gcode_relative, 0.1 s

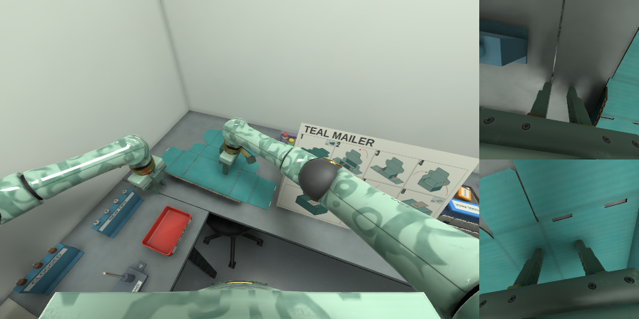R 548 44 16, 7 16 -98, -90 43 0, 56. L 445 305 21, 1 1 -100, 92 -39 0, 28. Base. Head 0 50. Camera 123 -1 565, 64 0 -76, 0 -100 0

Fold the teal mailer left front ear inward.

T1 G91 G1 X0.0 Y0.0 Z0.0 A0.0 B0.0 C0.0 S56.3
T2 G91 G1 X1.5 Y-1.0 Z0.3 A0.0 B0.0 C0.0 S46.0
